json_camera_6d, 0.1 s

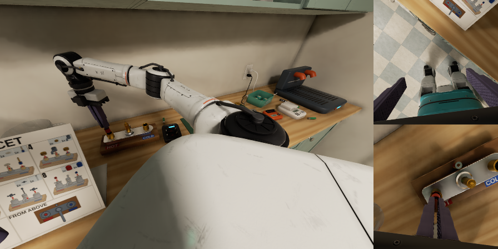R -376 1 569, 1 77 63, 97 14 -18, 7. L -231 156 79, 0 77 64, 32 -60 73, 128. Base. Head -71 39. Camera 495, 0 -77 -63
{"right": {"position": [-0.376, 0.001, 0.569], "rotation": [0.233, -0.619, 0.750, 0.972, 0.142, -0.185], "gripper": 0.007}, "left": {"position": [-0.231, 0.156, 0.079], "rotation": [-0.948, -0.202, 0.244, 0.317, -0.603, 0.732], "gripper": 0.128}, "base": [0.000, 0.000, 0.000], "head": [-1.246, 0.688]}

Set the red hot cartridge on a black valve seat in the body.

{"right": {"position": [-0.376, 0.002, 0.570], "rotation": [0.240, -0.616, 0.750, 0.971, 0.150, -0.188], "gripper": 0.000}, "left": {"position": [-0.231, 0.156, 0.079], "rotation": [-0.948, -0.202, 0.245, 0.317, -0.603, 0.732], "gripper": 0.128}, "base": [0.000, 0.000, 0.000], "head": [-1.246, 0.688]}
